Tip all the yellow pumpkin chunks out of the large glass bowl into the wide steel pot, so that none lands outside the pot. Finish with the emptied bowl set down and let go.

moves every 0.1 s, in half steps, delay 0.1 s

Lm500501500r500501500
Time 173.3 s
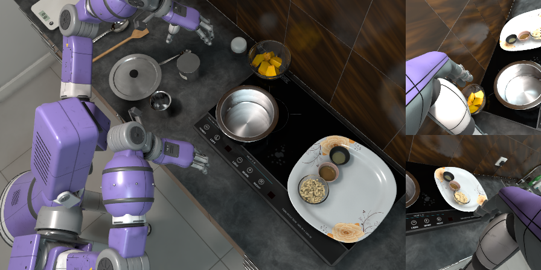C567 R463782345500600500600500494096t515488623i521606624m504606625r487607622e434752273 L467770432500600500400500506096t515512623i521394624m504394625r487393622e386767450

L510510507499498497500t500499500i500503501r500505500
L525526517501496491500t500490503i500505502m500503501r500506500
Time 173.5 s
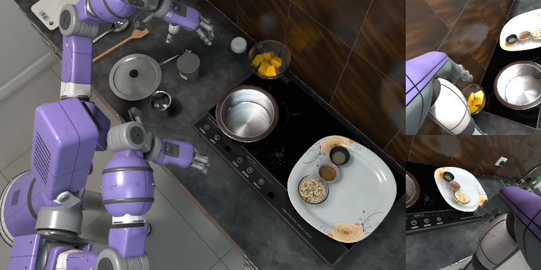C567 R463782345500600500600500494096t515488623i521606624m504606625r487607622e434752273 L468770432501600500400501506096t515512623i521394624m504394625r487394622e386767450

L540546527500494486500t500498501i500502501m500503500r500502500
L551564535500492483500t500495500i500505500m500505499r500505500
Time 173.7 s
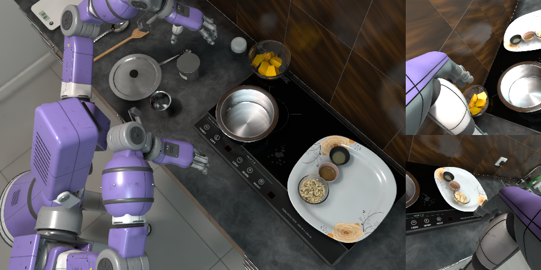C567 R463782345500600500600500494096t515488623i521606624m504606625r487607622e434752273 L471774434505600500400505504095t515507625i521398626m504396626r488398622e387769451

L553574536500492483500t500492500i500509500m500509500r500505500
L551576535502494482500t500493501i500505500m500501500
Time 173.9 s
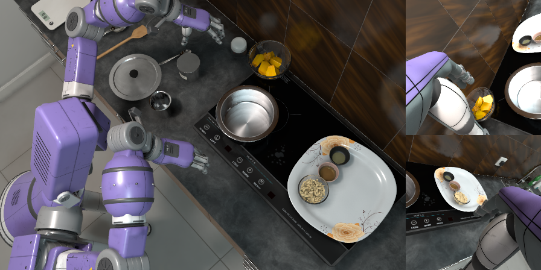C567 R463782345500600500600500494096t515488623i521606624m504606625r487607622e434752273 L477781438511599500401511501091t515507624i521402626m504399625r488401622e388776453

L550580534502494482500t500488501i500504501m500502500r500503500
L547582534501494484500t500505499i500501500m500503500r500503500
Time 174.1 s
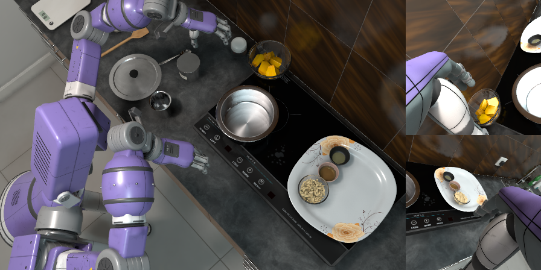C567 R463782345500600500600500494096t515488623i521606624m504606625r487607622e434752273 L483790442517598501402517499081t515500626i521405626m504402625r488403622e389784456

L546582531500494486500t500501499i500507500m500510500r500508500
L545582530500494486500t500496498i500508499m500512500r500512500
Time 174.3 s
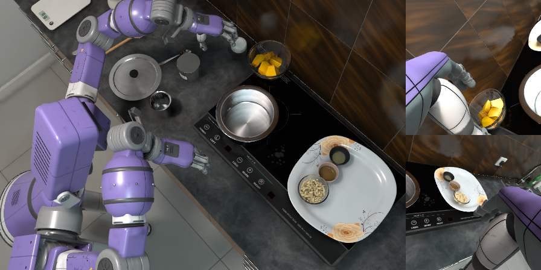C567 R463782345500600500600500494096t515488623i521606624m504606625r487607622e434752273 L488799446523597502403523496079t515500626i521407626m504404625r488405622e390793457

L543584526499494487500t500492499i500509499m500512500r500512500
L542586524501494488500t500491500i500510500m500512500r500511500
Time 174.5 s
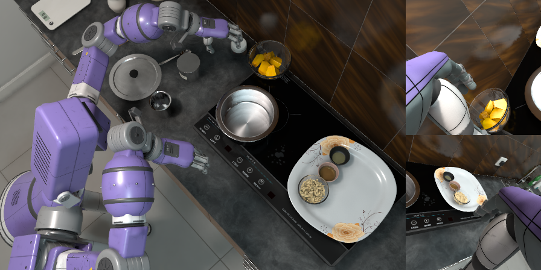C567 R463782345500600500600500494096t515488623i521606624m504606625r487607622e434752273 L493808449528596502404528494068t515496625i521414626m504413625r488414622e391802457

L542588524501494488500t500489500i500512500m500512500r500511500
L541588521502496489500t500489500i500510500m500505500r500505500e501536496
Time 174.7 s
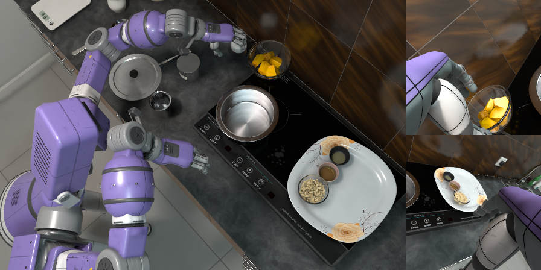C567 R463782345500600500600500494096t515488623i521606624m504606625r487607622e434752273 L498817452532595503406532492056t515491625i521420626m504420625r488421622e392809457

L537580517501496491500t500490500i500511500m500505500r500505500
L528566512t500490500i500505500m500505500r500505500
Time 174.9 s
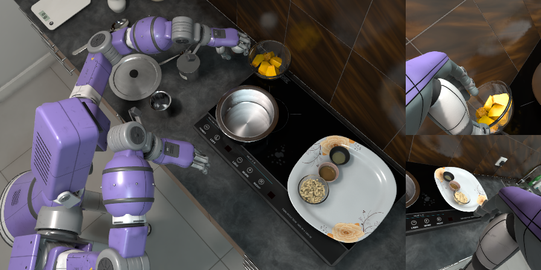C567 R463782345500600500600500494096t515488623i521606624m504606625r487607622e434752273 L503827454535594504407535491043t515483625i521427625m504424625r488425622e392813456

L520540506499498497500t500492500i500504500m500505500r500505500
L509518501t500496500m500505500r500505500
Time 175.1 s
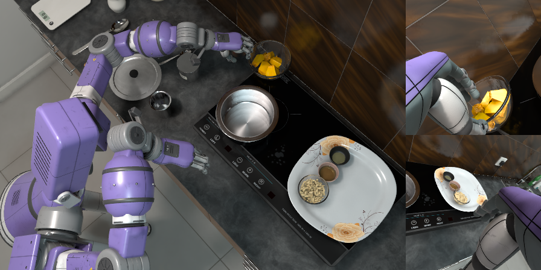C567 R463782345500600500600500494096t515488623i521606624m504606625r487607622e434752273 L505833455536593504407536490033t515478625i521431626m504428625r488428622e393815456

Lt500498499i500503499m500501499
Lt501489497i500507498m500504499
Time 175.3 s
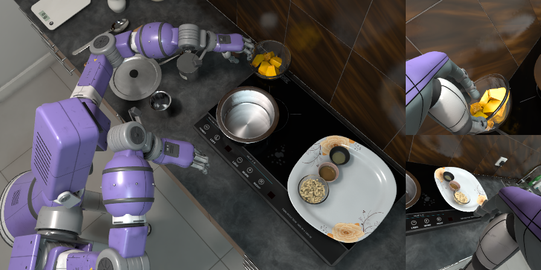C567 R463782345500600500600500494096t515488623i521606624m504606625r487607622e434752273 L506834455537593504408537490029t515475625i521432625m504431625r488431622e393815456

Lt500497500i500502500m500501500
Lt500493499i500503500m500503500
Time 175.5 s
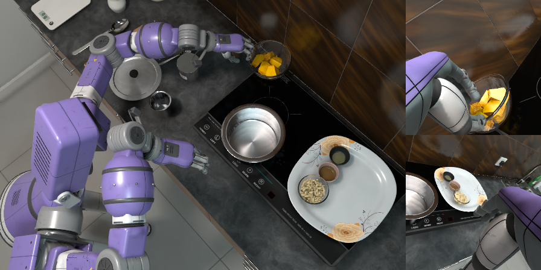C567 R463782345500600500600500494096t515488623i521606624m504606625r487607622e434752273 L506834455537593504408537490020t516470623i521437624m504432625r488432622e393815456

L502506504t499505501i500496501m500500501
L514532512500498500500
